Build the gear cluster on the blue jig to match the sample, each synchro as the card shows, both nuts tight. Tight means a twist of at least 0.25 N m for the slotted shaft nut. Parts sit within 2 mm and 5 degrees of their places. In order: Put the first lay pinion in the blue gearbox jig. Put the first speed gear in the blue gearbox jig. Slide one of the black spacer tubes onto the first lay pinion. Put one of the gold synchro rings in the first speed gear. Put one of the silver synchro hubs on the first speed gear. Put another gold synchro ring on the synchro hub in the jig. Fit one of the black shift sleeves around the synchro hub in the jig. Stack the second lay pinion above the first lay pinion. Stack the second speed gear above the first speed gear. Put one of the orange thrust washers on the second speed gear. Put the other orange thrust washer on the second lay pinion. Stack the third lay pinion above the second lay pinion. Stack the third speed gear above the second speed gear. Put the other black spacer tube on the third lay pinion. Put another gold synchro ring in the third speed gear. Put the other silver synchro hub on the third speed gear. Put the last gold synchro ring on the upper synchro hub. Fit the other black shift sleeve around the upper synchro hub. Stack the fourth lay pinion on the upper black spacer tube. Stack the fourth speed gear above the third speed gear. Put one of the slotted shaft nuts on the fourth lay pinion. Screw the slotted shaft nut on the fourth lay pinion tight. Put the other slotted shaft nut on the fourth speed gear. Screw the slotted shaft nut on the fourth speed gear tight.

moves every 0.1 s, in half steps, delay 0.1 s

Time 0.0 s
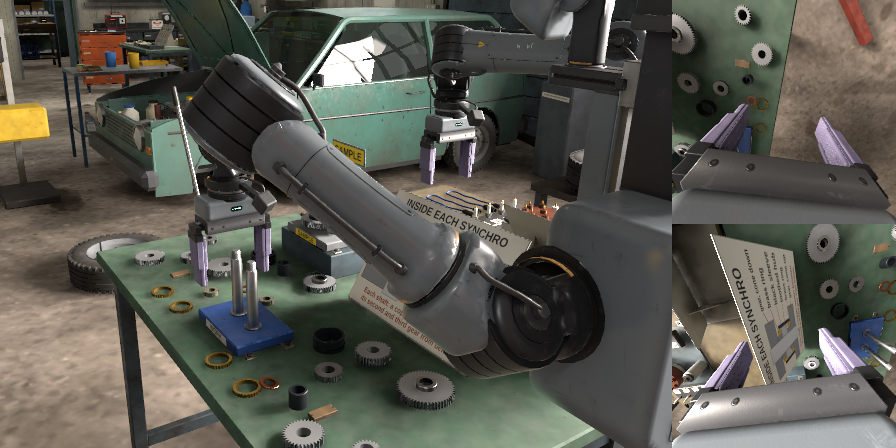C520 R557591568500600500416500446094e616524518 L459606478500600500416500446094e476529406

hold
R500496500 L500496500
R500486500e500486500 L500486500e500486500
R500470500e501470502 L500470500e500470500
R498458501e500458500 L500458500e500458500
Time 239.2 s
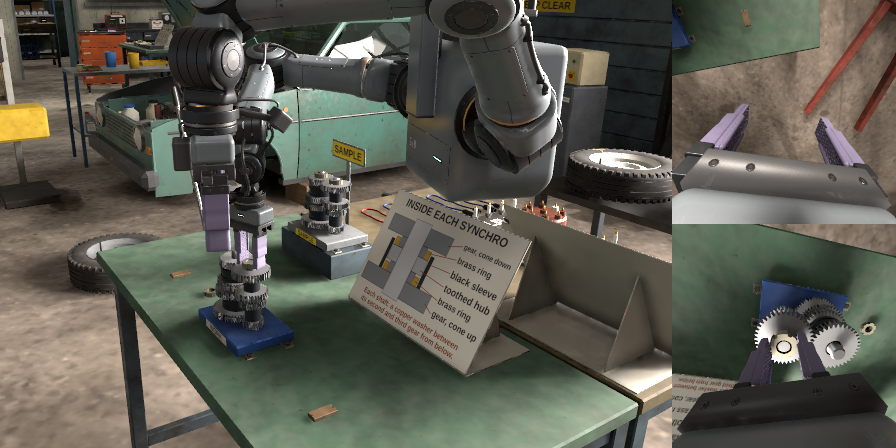C520 R456639564500600500426500567037e460543631 L461574438500600500522500402094e535497428

R500502500500610500500
R500502500500610500500e500506504
R500502500500608500500e500492500
R500502500500608500500
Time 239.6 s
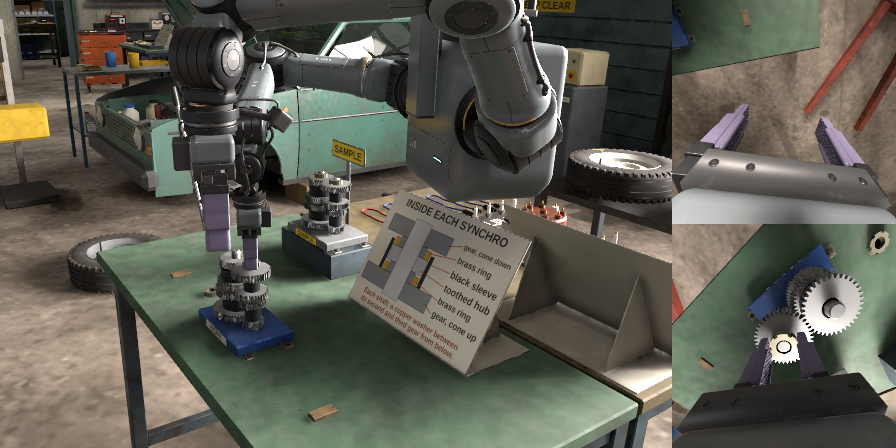C520 R456639564500600500500500600037e460542631 L461574438500600500522500402094e535497428

R500502500500608500500e500510506
R500502500500608500500e500498500
R500502500500608500500e500490494
R500502500500608500500
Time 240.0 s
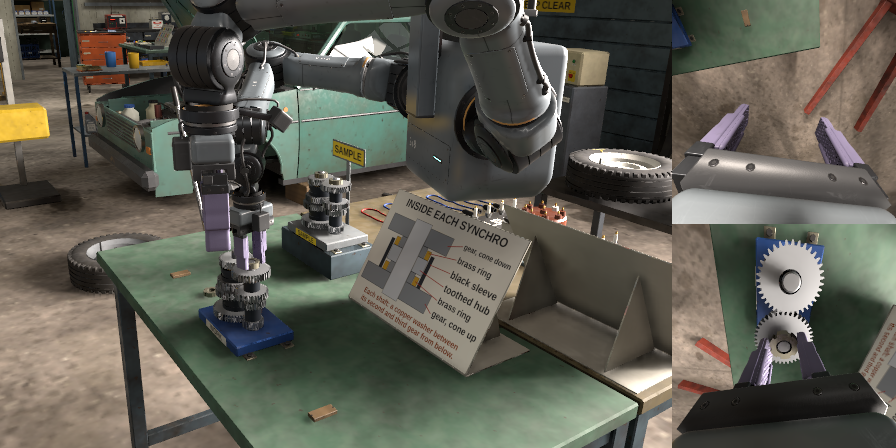C520 R456639564501600500573500569037e460542631 L461574438500600500522500402094e535497428

R500502500501608502500
R500502500500608500500e500496500
R500502500500608500500e500488494
R500502500500608500500
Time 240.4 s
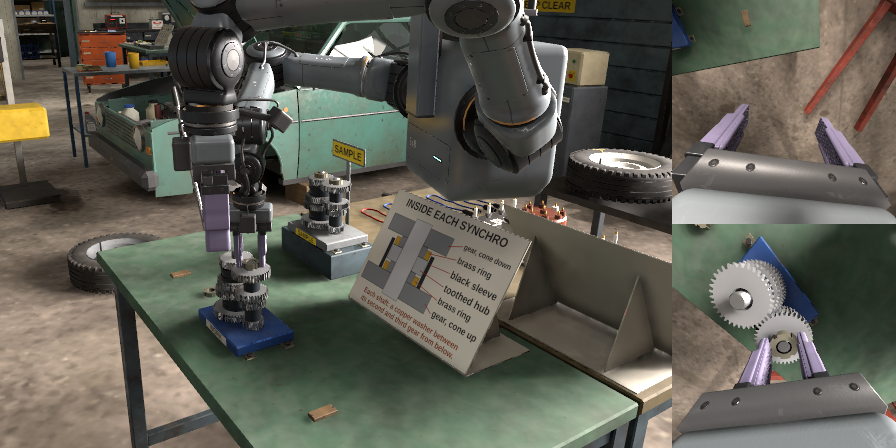C520 R455639564500600500600500494037e460542631 L461574438500600500522500402094e535497428

R500502500500608500500e500508506
R500502500500610500500e500492494
R500502500500610500500
R500502500500600500510e500506500
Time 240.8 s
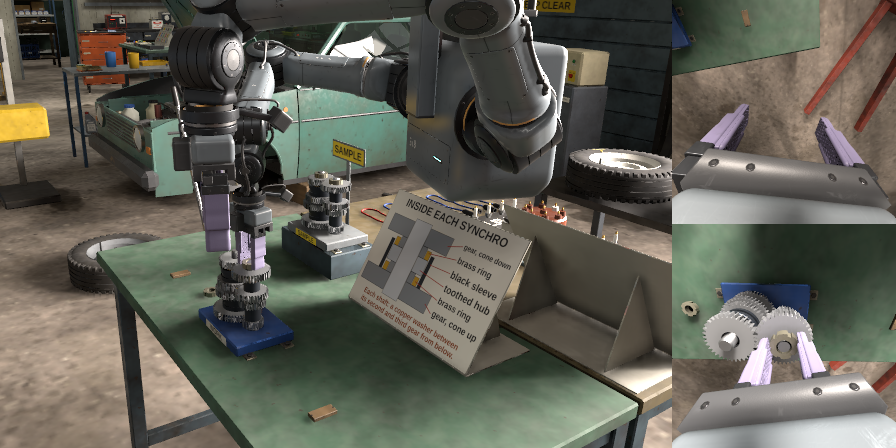C520 R455639564500600500563500422037e460541631 L461574438500600500522500402094e535497428

R500502500500562500500
R500502500500522500500
hold
R500500500
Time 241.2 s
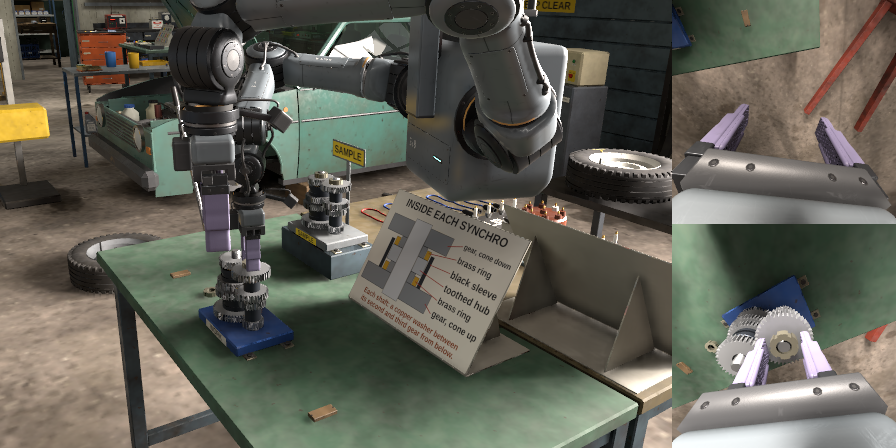C520 R455639564500600500529500404047e460542631 L461574438500600500522500402094e535497428

hold
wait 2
R500500500500456500500
R500500500500412500500
R500500500500396500500
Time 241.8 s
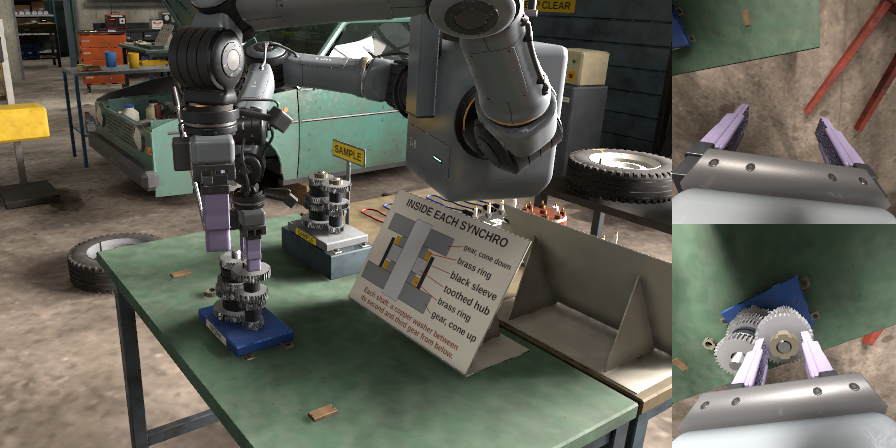C520 R455639564500600500542500409047e460542631 L461574438500600500522500402094e535497428

R500500500500396500500e500482494
R500500500500396500500
R500500500500396500500e500478489
R500500500500396500500
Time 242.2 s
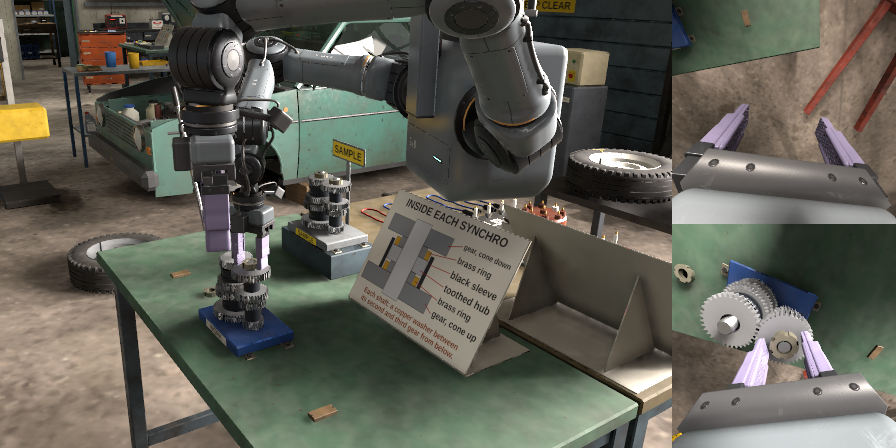C520 R455639564500600500594500466047e460539630 L461574438500600500522500402094e535497428

R500500500500394500500
R500502500500394500500
R500502500500396500500e500482489
R500500500500396500500
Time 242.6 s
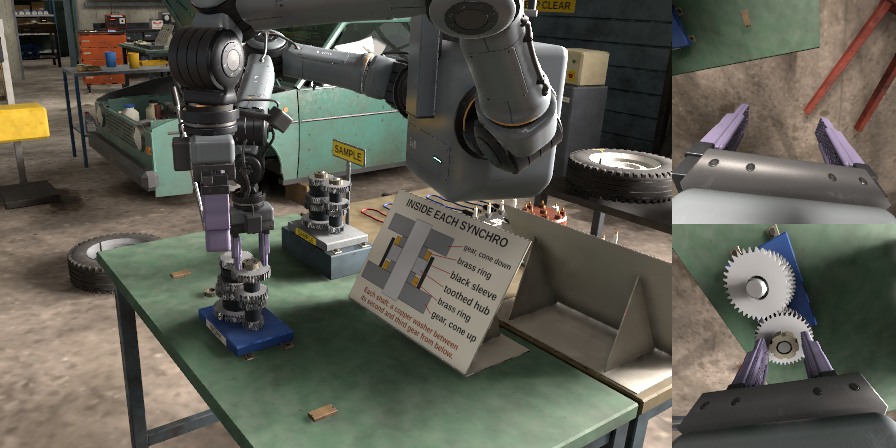C520 R455639564500600500590500544047e460535628 L461574438500600500522500402094e535497428

R500498500500396500500e502478493
R500500500500396500500
R500500500500396500500e502478489
R500500500500396500500
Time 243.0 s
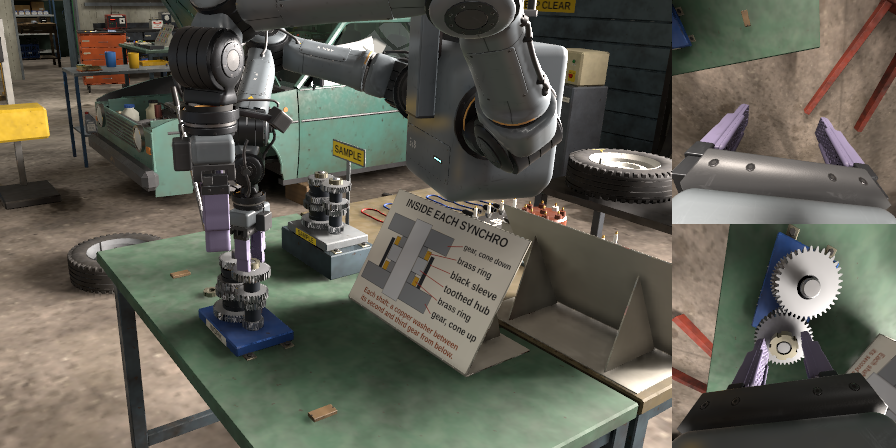C520 R455639564500600500523500597047e460530625 L461574438500600500522500402094e535497428

R500500500500396500500
R500502500500396500500e500498500
R500500500500396500500
R500500500500396500500
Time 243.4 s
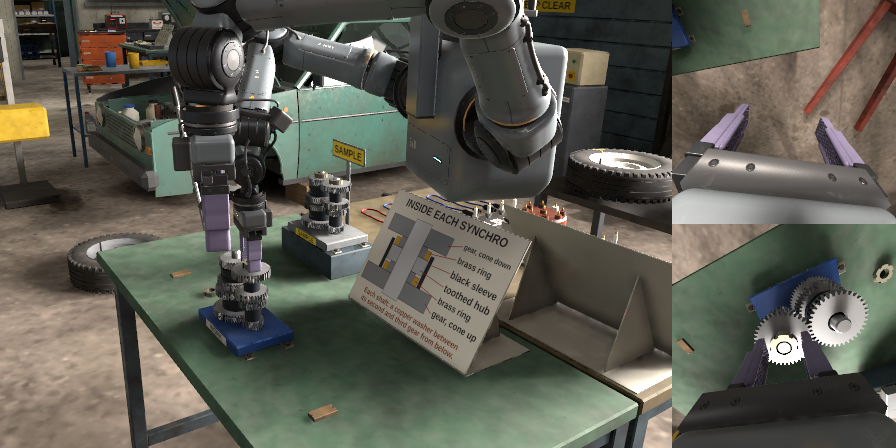C520 R455640564500600500455500589047e460528624 L461574438500600500522500402094e535497428

R500500500500396500500e500504504
R500502500499396498500
R500502500499394498500
R497498499500394500500e500498500
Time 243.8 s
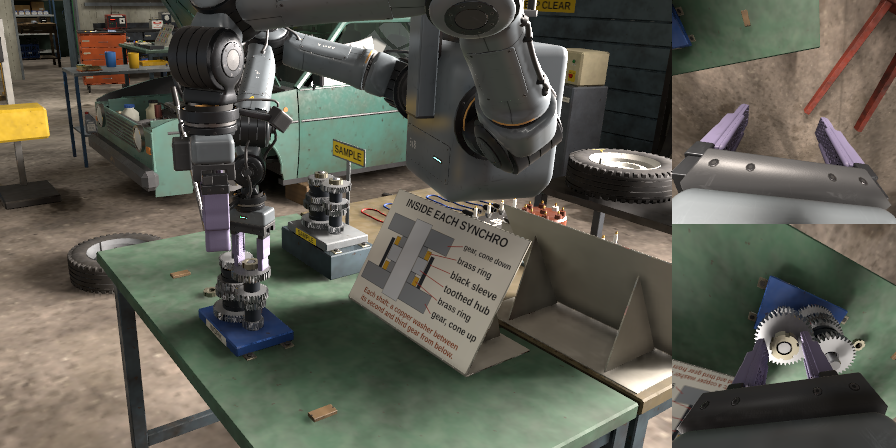C520 R456640564500600500405500531047e460528624 L461574438500600500522500402094e535497428

R500500500500396500500
R501502502500396500500e500500500
R500500500500396500500e499508509
R500500500500396500500
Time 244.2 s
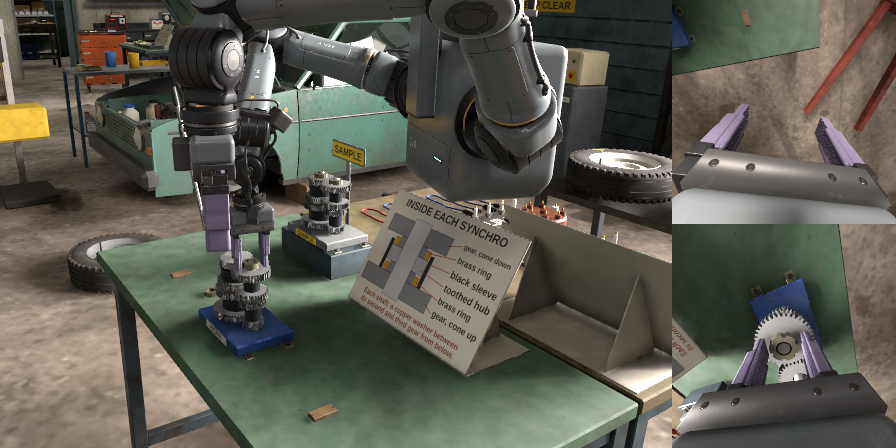C520 R455640564500600500412500453047e460527624 L461574438500600500522500402094e535497428

R500500500500396500500
R500500500500396500500
R500502500500402500500
R500500500500438500500
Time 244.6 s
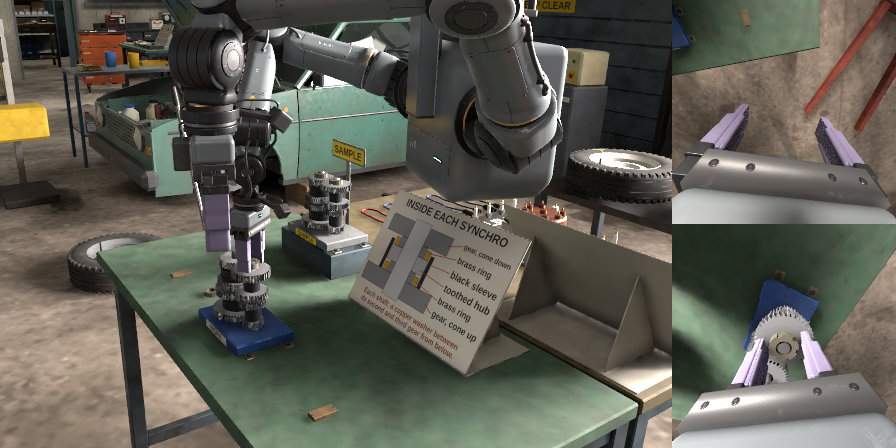C520 R455640564500600500471500404047e461526623 L461574438500600500522500402094e535497428

hold
hold
R500500500500500500460
R500500500500500500460
R500500500500500500460
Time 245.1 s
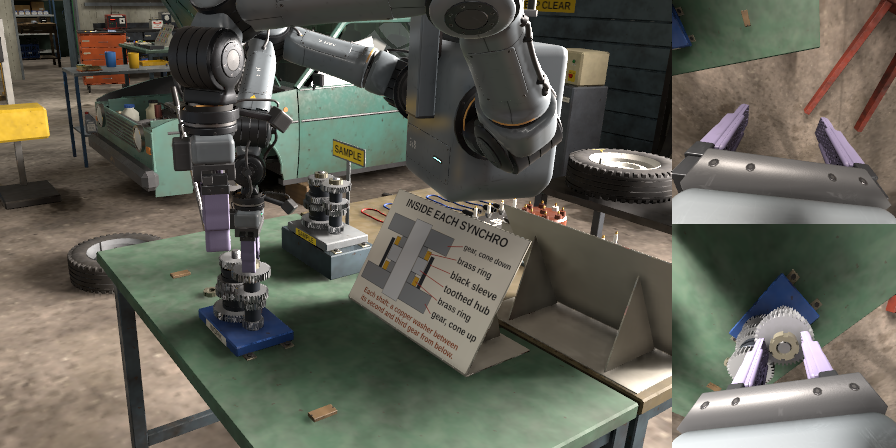C520 R455640564500600500499500400047e461525622 L461574438500600500522500402094e535497428

hold
R500500500500500500463
hold
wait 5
R500500500500544500500e499504503
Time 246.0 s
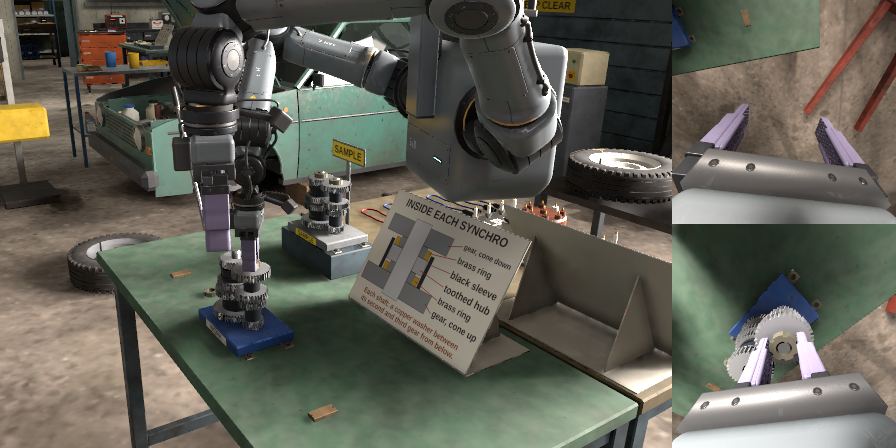C520 R455640564500600500499500400037e461525622 L461574438500600500522500402094e535497428

R500500500500590500500
R500500500500604500500
R500500500500604500500
R500500500500604500500e498518511
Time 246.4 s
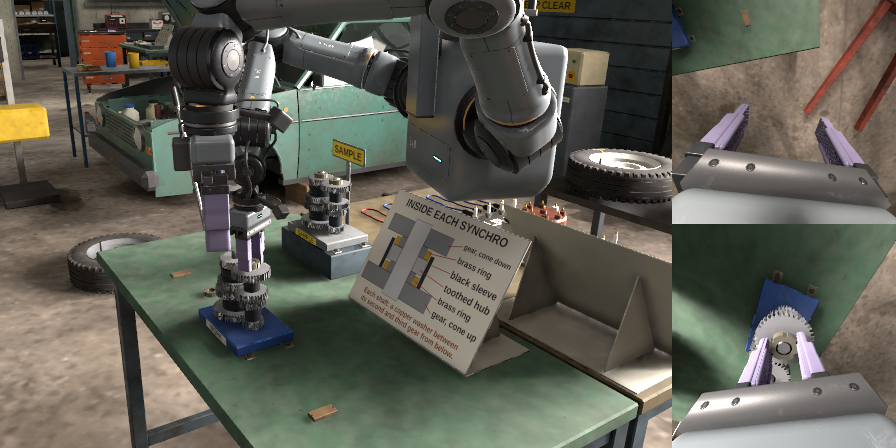C520 R455640564500600500448500414037e460528624 L461574438500600500522500402094e535497428

R500500500500604500500
R500500500500606500500
R500500500500606500500e499514509
R500500500500604500500
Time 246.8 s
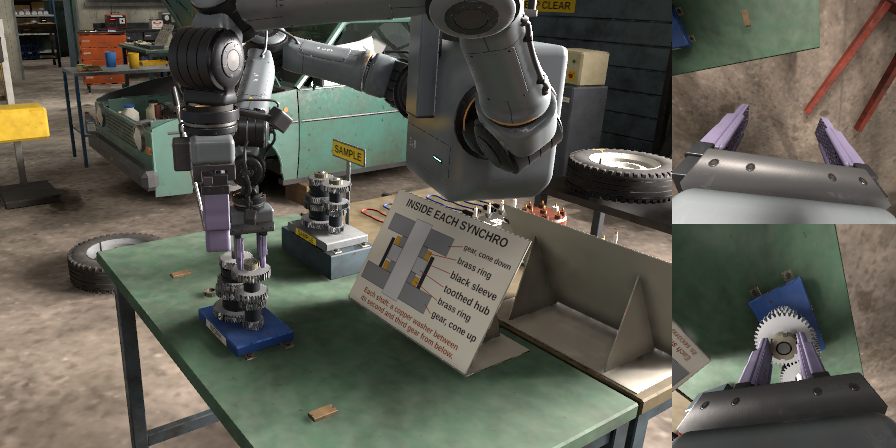C520 R455640564500600500403500477037e460532627 L461574438500600500522500402094e535497428

R500500500500604500500
R500500500500604500500
R500500500500604500500
R500500500500604500500e500514504
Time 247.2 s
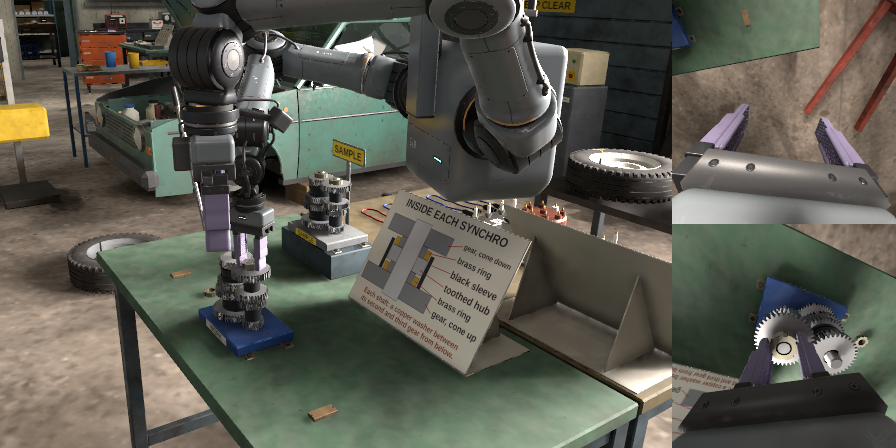C520 R456640564500600500415500553037e460536629 L461574438500600500522500402094e535497428

R500500500500606500500
R500500500500604500500
R500500500500604500500
R498500501500604500500e501512502
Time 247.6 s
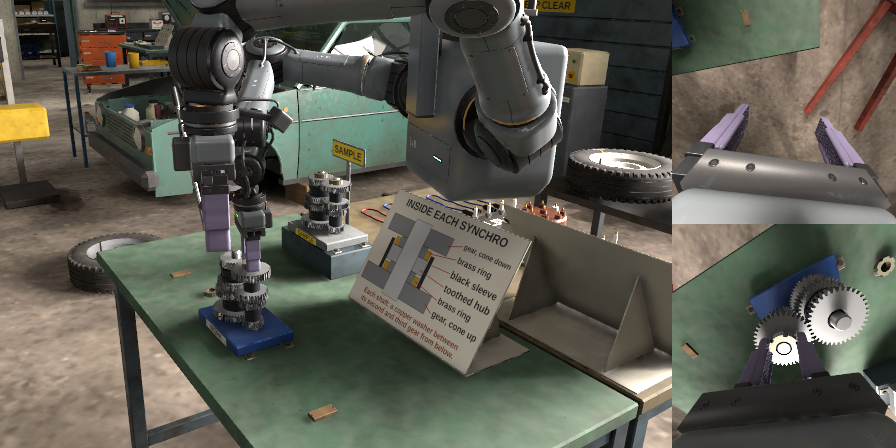C520 R456640564500600500479500598037e459540630 L461574438500600500522500402094e535497428

R498500501500606500500
R498500501500606500500e501508502
R498500501500604500500e500492496
R498498501500604500500
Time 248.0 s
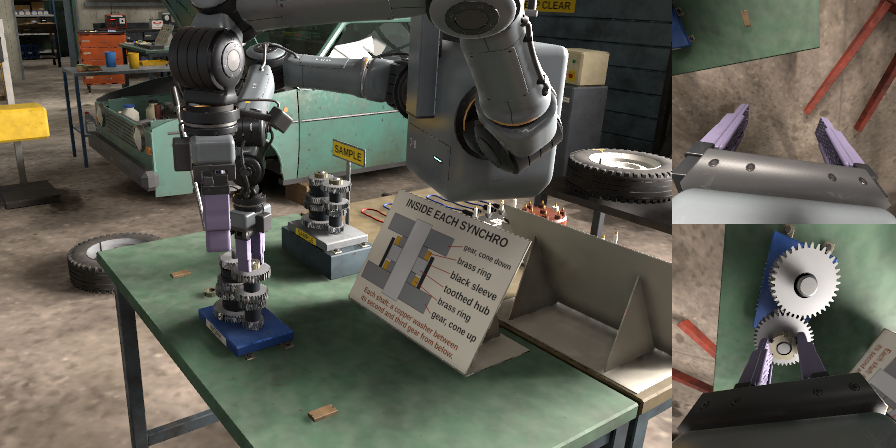C520 R456640564500600500555500583037e460543631 L461574438500600500522500402094e535497428

R500498500500604500500
R500498500500604500500e500506500
R500498500500606500500e500486494
R500498500500604500500
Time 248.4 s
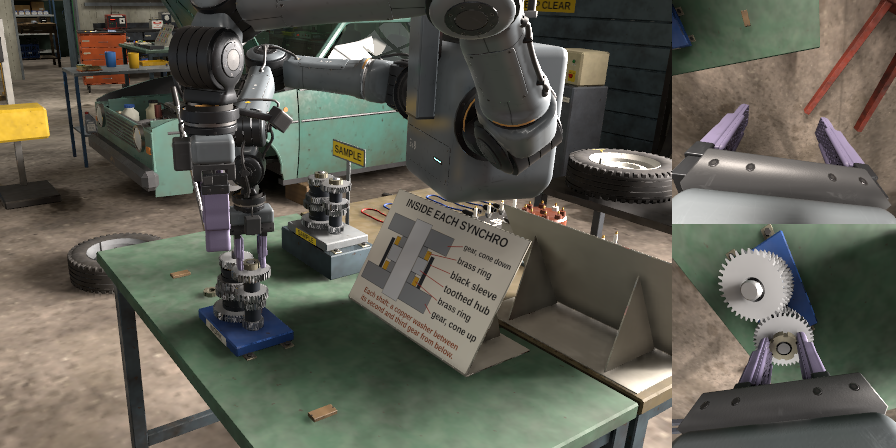C520 R455640564500600500600500509037e460542631 L461574438500600500522500402094e535497428

R500498500500604500500e500504500
R500498500500604500500e499496498
R500498500500604500500e499490498
R500498500500604500500
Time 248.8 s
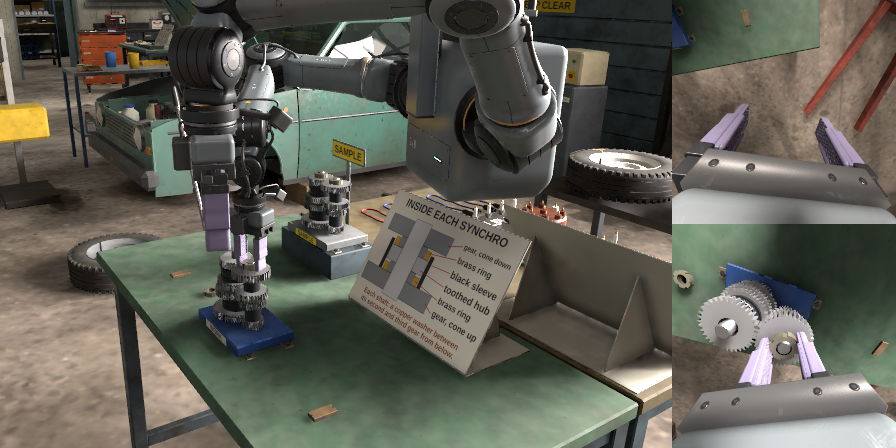C520 R455640564500600500582500443037e460543631 L461574438500600500522500402094e535497428

R500498500500598500510
R500498500500562500500e501506502
hold
hold
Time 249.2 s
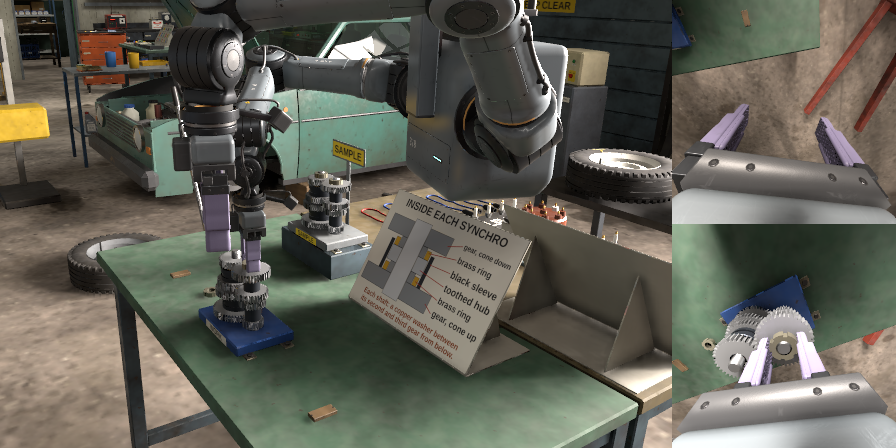C520 R455640564500600500530500405042e460544631 L461574438500600500522500402094e535497428

hold
hold
R500500500500456500500
R500500500500412500500e500486494
